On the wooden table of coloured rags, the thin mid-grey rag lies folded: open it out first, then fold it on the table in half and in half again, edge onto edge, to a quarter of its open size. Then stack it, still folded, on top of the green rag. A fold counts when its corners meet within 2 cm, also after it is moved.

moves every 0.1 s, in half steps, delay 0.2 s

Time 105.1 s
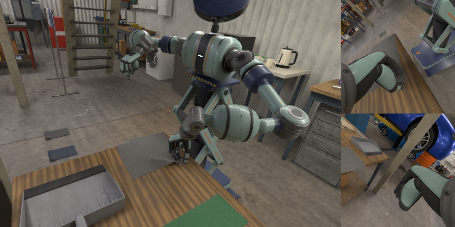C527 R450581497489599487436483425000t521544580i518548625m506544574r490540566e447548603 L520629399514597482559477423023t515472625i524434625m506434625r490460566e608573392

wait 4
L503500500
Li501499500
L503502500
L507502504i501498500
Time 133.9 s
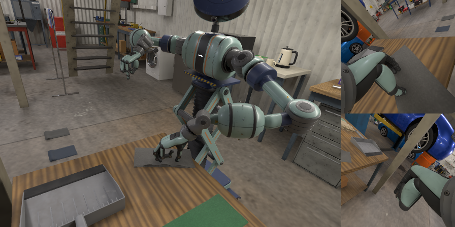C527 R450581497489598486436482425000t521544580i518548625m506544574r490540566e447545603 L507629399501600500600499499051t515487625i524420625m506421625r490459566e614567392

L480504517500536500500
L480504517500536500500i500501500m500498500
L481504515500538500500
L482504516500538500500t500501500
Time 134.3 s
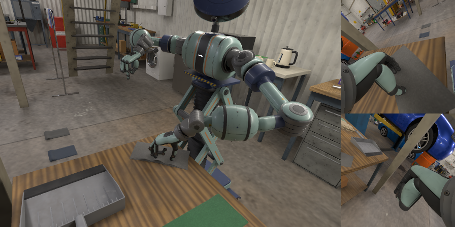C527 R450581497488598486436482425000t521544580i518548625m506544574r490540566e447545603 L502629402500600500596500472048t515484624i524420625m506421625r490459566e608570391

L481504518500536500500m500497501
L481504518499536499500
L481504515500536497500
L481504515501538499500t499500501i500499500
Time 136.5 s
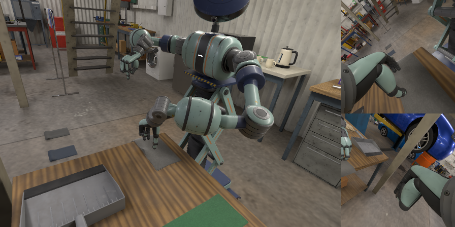C527 R450581497489598487436482425000t521544580i518548625m506544574r490540566e447545603 L487621416505600493553491416057t514489624i524418625m507416625r490459566e577574392

L477500558468496479500
L476500556469498480500e400482536
L476500559469498480500
L477500558469496480500
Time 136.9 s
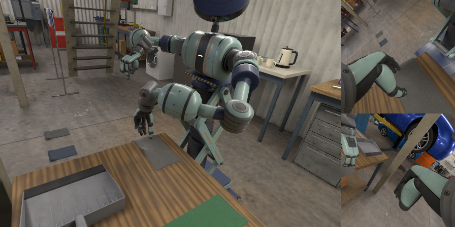C527 R449581497489598487436482425000t521544580i518548625m506544574r490540566e447545603 L482621427520593470551464422056t515489624i524418625m506417625r490459566e561572396

L477510555469496480500
L478540551471498482500
L485566540475500483500
L503568508482500487500
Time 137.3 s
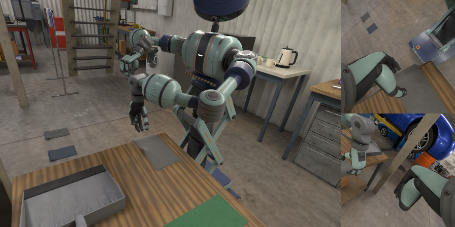C527 R450581497488598486436482425000t521544580i518548625m506544574r490540566e447545603 L477621438535579450545439435056t515489624i524418625m506417625r490459566e540568406

L520554478490500493500
L528528463
L528508466
L519498482
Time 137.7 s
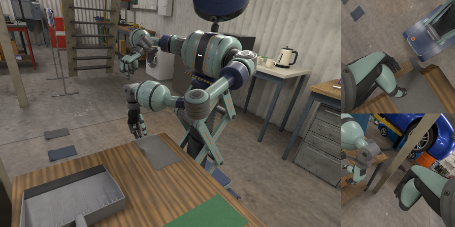C527 R449581497489598486436482425000t521544580i518548625m506544574r490540566e447545603 L477634440543567440539426445056t515489624i524418625m506417625r490459566e533573414

hold
hold
hold
L501490501499502499500t500498500i500502500m500502500
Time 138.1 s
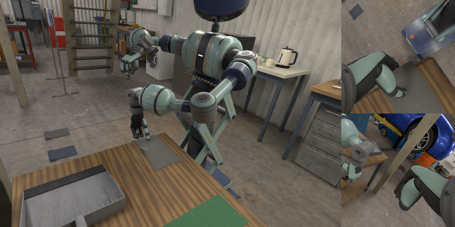C527 R450581497489598486436482425000t521544580i518548625m506544574r490540566e447545603 L480636435542568440539426445056t515489624i524418625m506417625r490459566e538573410

L502484504t500494500i500506500m500505500
L502482507499502499500t500491500i500509500m500509500
L500482506t500489500i500511500m500511500
L500482506t500489500i500507500m500510500
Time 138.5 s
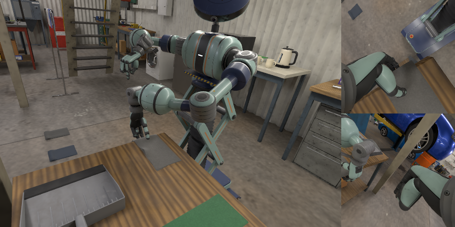C527 R450581497489598487436482425000t521544580i518548625m506544574r490540566e447545603 L480634435542567439538426445053t515487624i524420625m506419625r490459566e537573410

L500482506t500497500i500502500m500501500r500500499
L499482507t500502500i500501500m500501500r500501500
L499484507t500501500i500503500m500502500
L500486506i500501500m500501500
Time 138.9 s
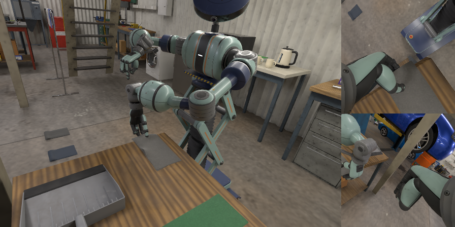C527 R449581497489598486436482425000t521544580i518548625m506544574r490540566e447545603 L480630436542567438537425445031t515476624i524429625m506430625r490459566e536571410

L502486504t500494499i500502499m500502499r500500499
Lt500499500i500501500m500501500r500499500
L503496503t500497500i500502500m500502500
Lt500497500
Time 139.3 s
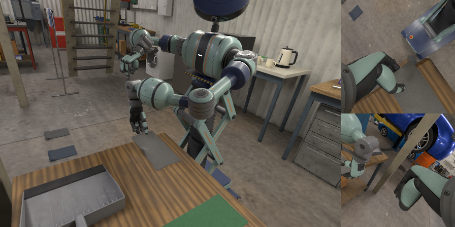C527 R449581497489598486436482425000t521544580i518548625m506544574r490540566e447545603 L479627437542567438537425445030t515476624i524431625m506431625r490460566e535570411

Lt500500501
Lt500499500m500501500
Li500501500
Lt500496500i500504500m500504500
Lt500496500i500504500m500504500
Lt499496500i500505500m500505500
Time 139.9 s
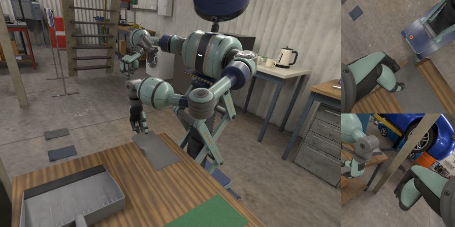C527 R449581497489598486436482425000t521544580i518548625m506544574r490540566e447545603 L479627437542567438537425445025t515473624i524433625m506433625r490459566e535570411

Lt500496500i500505500m500505500
Lt500496500i500505500m500505500
Lt500496500i500505500m500505500
Lt500496500i500505500m500505500
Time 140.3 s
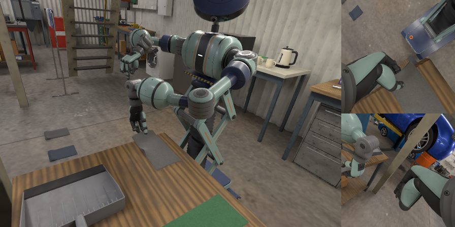C527 R449581497489598486436482425000t521544580i518548625m506544574r490540566e447545603 L479627437542566438537425445014t515468624i524439625m506439625r490459566e535570411

Lt500496500i500505500m500505500
Lt500496500i500505500m500505500
Lt500496500i500505500m500505500
Lt500495500i500506500m500505500
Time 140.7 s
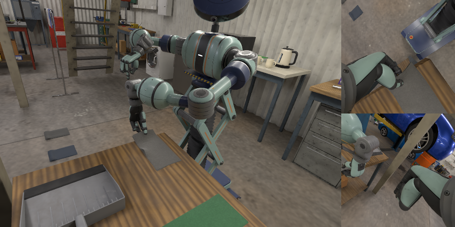C527 R449581497489598486436482425000t521544580i518548625m506544574r490540566e447545603 L479627437542566438537425445003t515464624i524445626m506445625r490459566e535570411

Lt500494500i500506499m500506500
Lt500493499i499506498m500506499
Lt500492498i498504499m500504498
Lt501485495i498506498m499507496r500500498
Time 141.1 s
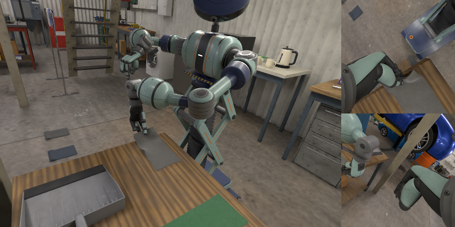C527 R449581497489598486436482425000t521544580i518548625m506544574r490540566e447545603 L479627437542566438537425445000t515463626i525449626m506448627r490459566e535570411

Lt502480493i497508497m499509495r500500497
L503496500501500501500t502480493i497509497m499510495
L507486495506500505500r500500497
L511472491512500511500r500500497
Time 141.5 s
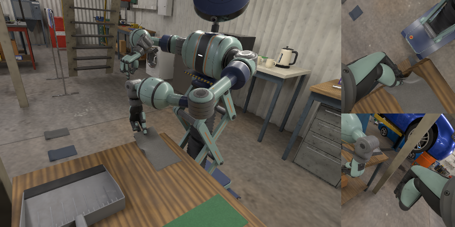C527 R449581497489598486436482425000t521544580i518548625m506544574r490540566e447545603 L479627437542567438537425445000t514462625i524450626m507449627r490459564e535570411

L513462485518498513500e530486470
L516460482520498513500r500500497
L511474488513500509500i498508497
L504490498r500499497
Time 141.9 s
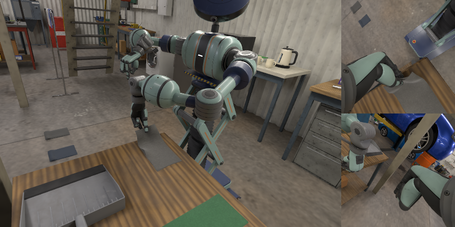C527 R450581497489598486436482425000t521544580i518548625m506544574r490540566e447545603 L481621435537576446543435438000t514463626i524451625m507449627r490459561e541568405

Lr500499497
Li497508497
Lt502480493r500499498
hold
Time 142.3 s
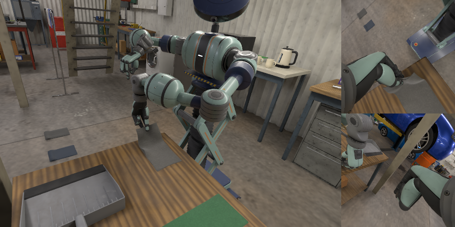C527 R449581497489598486436482425000t521544580i518548625m506544574r490540566e447545603 L481619434535579449545438435000t514463626i524451625m507449627r490458557e545567402

Lr500499499
hold
hold
hold
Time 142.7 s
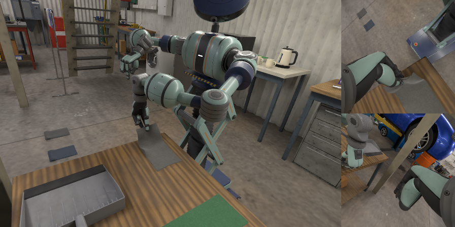C527 R450581497489598486436482425000t521544580i518548625m506544574r490540566e447545603 L481619434535579449545438435000t514463626i524451625m507449627r490457556e545567402

hold
L504496498501500501500
L512486490512500508500
L520474478523500516500
L525468469531500520500
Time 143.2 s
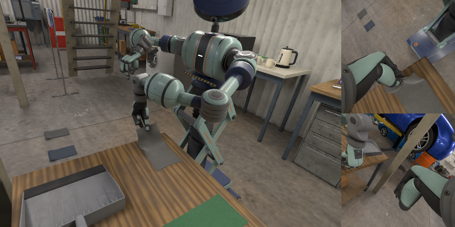C527 R449581497489598486436482425000t521544580i518548625m506544574r490540566e447545603 L481619434534580450545440434000t514463626i524451625m507449627r490457555e545567402

L528468466531500520500
L529470465529500518500
L532474462529500518500
L535478456528500520500
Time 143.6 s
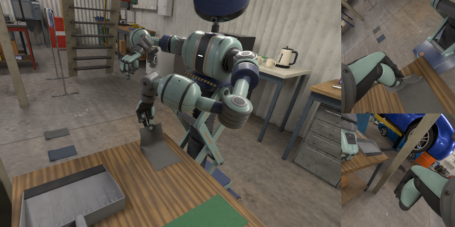C527 R450581497489598486436482425000t521544580i518548625m506544574r490540566e447545603 L486613427521593469553463423000t514463626i524451625m507449627r490457555e560567394

L536484452528500520500
L540494444528500520500
L544504440528500520500
L541510446525500517500
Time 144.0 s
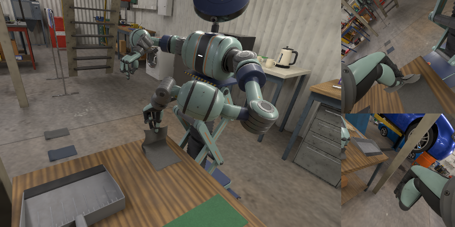C527 R450581497489598486436482425000t521544580i518548625m506544574r490540566e447545603 L493609418506599491556489418000t514463626i524451625m507449627r490457555e579568390

L533512455520500513500
L521508474512500508500
hold
hold
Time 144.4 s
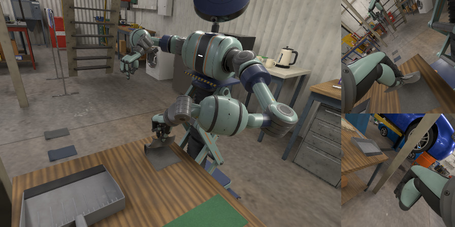C527 R450581497489598486436482425000t521544580i518548625m506544574r490540566e447545603 L500611407494600508557510418000t514463626i524451625m507449627r490457555e595570390

L500498503
hold
hold
L512518487506502503500e485508502
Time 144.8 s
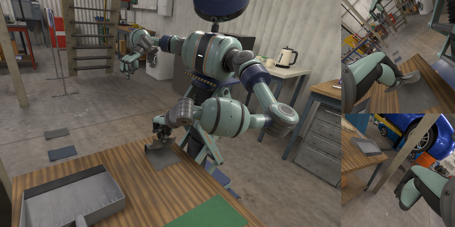C527 R449581497489598486436482425000t521544580i518548625m506544574r490540566e447545603 L500612407494599509557510418000t514463626i524451625m507449627r490457555e596570390

L521536474510506507500
L525546466513506509500
L524550468513504509500
L521546474510502507500
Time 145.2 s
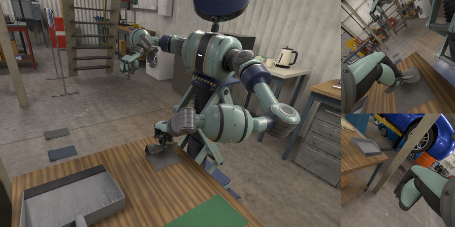C527 R449581497489598486436482425000t521544580i518548625m506544574r490540566e447545603 L503617403491599514554517417000t514463626i524451625m507449626r490457555e598571390

L516534482507500504500
L510518492503500503500
hold
hold
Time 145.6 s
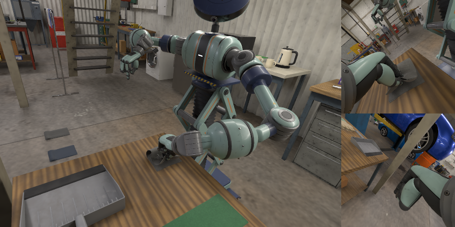C527 R449581497489598486436482425000t521544580i518548625m506544574r490540566e447545603 L506626398487597522552525418000t514463626i524451625m507449626r490457555e600575392

hold
hold
R516508479496492502500 L504496498512498508500
R529518456492482503500 L507496495525496517500
R538524440490474502500 L510498492531494520500
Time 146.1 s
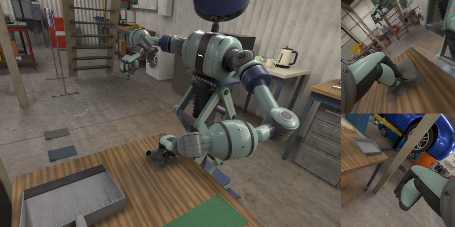C527 R450581496488598486437482425000t521544580i518548625m506544574r490540566e447545603 L506626398486596522552527419000t514463626i524451625m507449626r490457555e600576392

R542528430487470502500 L510498492526494519500
R547530424486468503500 L507498495516498512500
R547532424486468503500
R547532424485468502500
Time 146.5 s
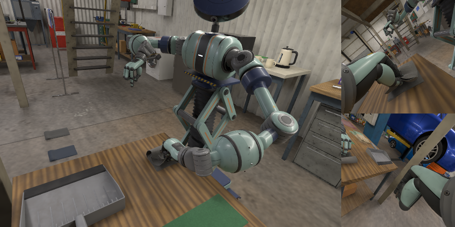C527 R458587482491597476453474415000t521544580i518548625m506544574r490540566e444550594 L507625396472587540550549428000t514463626i524451625m507449626r490457555e602580394

R547532424485468502500
R547532421485468502500e495534434
R547532421485466502500
R546532423485466505500
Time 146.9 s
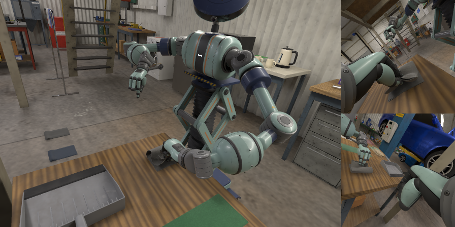C527 R468594464496593464476464410000t521544580i518548625m506544574r490540566e442559581 L507625396472587541549550429000t514463626i524451625m507449626r490457555e602581394

R545532424485468505500
R546532423485468502500
R547532421485468502500
R546532423486468503500e513520420
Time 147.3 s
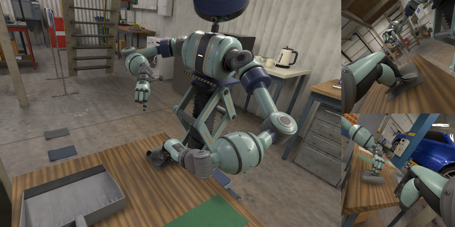C527 R478601446504589454500454411000t521544580i518548625m506544574r490540566e442566567 L507625396472587541549550429000t514463626i524451625m507449626r490457555e602581394

R544532421486470503500e517514416
R542534422490480502500
R537532420494488500500
R531532428
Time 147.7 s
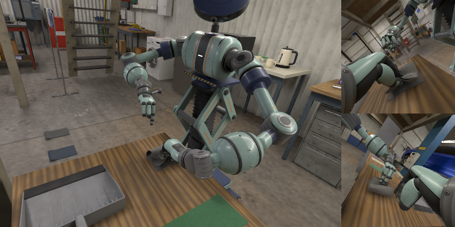C527 R488608427514584447521445419000t521544580i518548625m506544574r490540566e445571551 L507625396472587541549550428000t514463626i524451625m507449626r490457555e602581394

R524528438
R519528455
R514522470
R509510487
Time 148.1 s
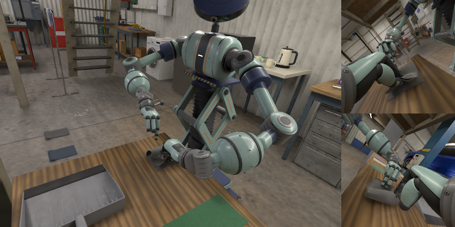C527 R494615412516583447524444420000t521544580i518548625m506544574r490540566e451574534 L507625396472587541549550429000t514463626i524451625m507449626r490457555e602581394

R507502498
hold
hold
R503502503
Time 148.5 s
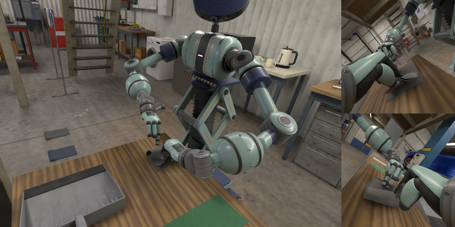C527 R495618408516583446523444420000t521544580i518548625m506544574r490540566e454576530 L507625396472587541549550429000t514463626i524451625m507449626r490457555e602581394

R503508503
R504510504
R506510503
R504510504
R505510507
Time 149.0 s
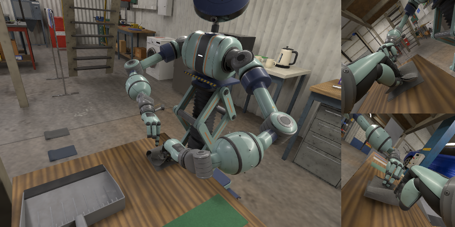C527 R495619408516583446523444420000t521544580i518548625m506544574r490540566e454577530 L507625396472587541549550429000t514463626i524451625m507449626r490457555e602581394

R502510507
R502510507
R502510507
R502510507
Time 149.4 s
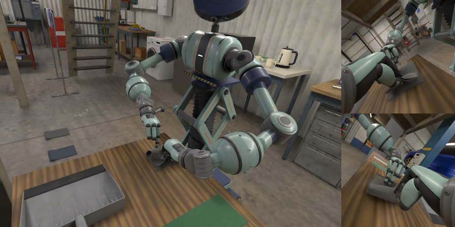C527 R494621409516583446523444421000t521544580i518548625m506544574r490540566e455579531 L507625396472587541549550429000t514463626i524451625m507449626r490457555e602581394

R502510507
R502510510
R502508510i499500500
R502508507
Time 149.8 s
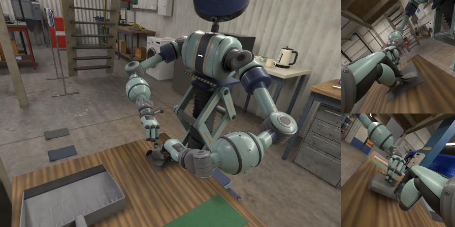C527 R494624410516583446523444420000t521544580i518548625m506544574r490540566e455580532 L507625396472587541549550429000t514463626i524451625m507449626r490457555e602581394

R502508507
R502510507
R502510507
R500510508
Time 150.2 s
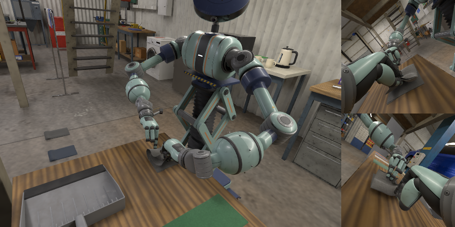C527 R493626411516583446523444420000t521544580i517548624m506544574r490540566e455581533 L507625396472587541549550429000t514463626i524451625m507449626r490457555e602581394

R502510507
R503508506
R504508504
R503508503
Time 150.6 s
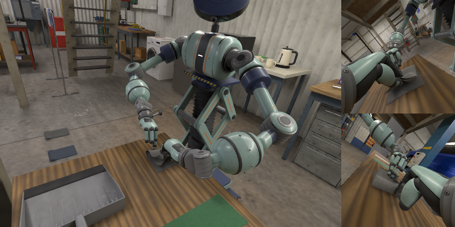C527 R492628412516583446523444420000t521544580i517548625m506544574r490540566e455583534 L507625396472587541549550429000t514463626i524451625m507449626r490457555e602581394

R504508501
R506510503
R503496503 L503498503
Ri500499500
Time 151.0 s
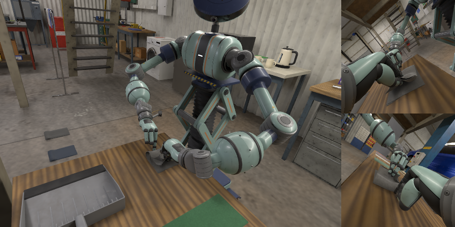C527 R492629412516583446523444421000t521544580i517548625m506544574r490540566e456583534 L507625396472587541549550428000t514463626i524451625m507449626r490457555e602581394

hold
hold
hold
L503498503
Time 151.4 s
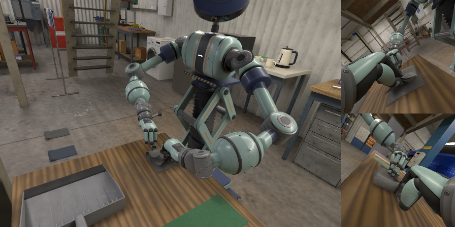C527 R492629412516583446523444420000t521544580i517548625m506544574r490540566e455583534 L507625396472587541549550429000t514463626i524451625m507449626r490457555e602581394

hold
R506500503
R507500501
R508500500
hold
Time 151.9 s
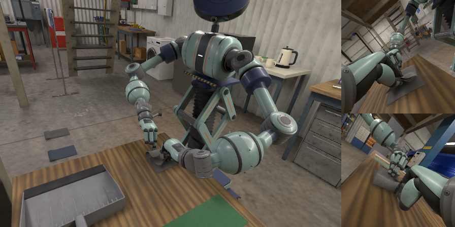C527 R492629412516583446523444420000t521544580i517548625m506544574r490540566e455583534 L507625397472587541549550429000t514463626i524451625m507449626r490457555e602581394

hold
hold
L507498495
R506502503 L511500491
L512500490
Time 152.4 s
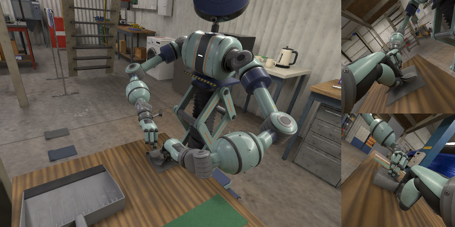C527 R492629412516583446523444420000t521544580i517548625m506544574r490540566e456583534 L507625396472587541549550428000t514463626i524451625m507449626r490457555e602581394

L511500491
R503500503 L508498494
R503502503
hold
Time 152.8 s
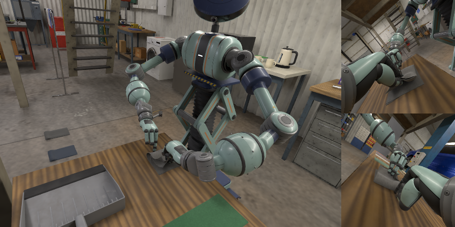C527 R492629412516583446523444420000t521544580i517548625m506544574r490540566e456583533 L509625394472587541549550429000t514463626i524451625m507449626r490457555e602580394

hold
R506500503
R506502503i500499500
hold
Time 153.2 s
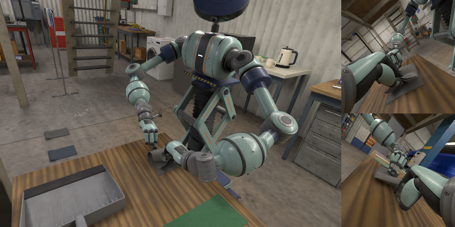C527 R492630412516583446523444420000t521544580i517548625m506544574r490540566e456583533 L509625394472587541549550429000t514463626i524451625m507449626r490457555e602580394

hold
R502482504
R500464503
R504450498i500501500
R511448491
